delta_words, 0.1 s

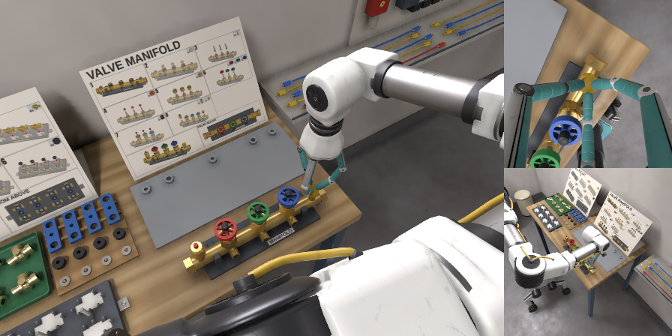R 118 678 438, 0 100 0, 49 0 -87, 11, tips 0 -12 199, 10 6 199, -11 6 199. Base. Camera 769, -3 81 59, 100 3 0

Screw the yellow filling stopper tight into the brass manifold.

R away 1 ccw 35t500500500i500500500m500500500 B500500500
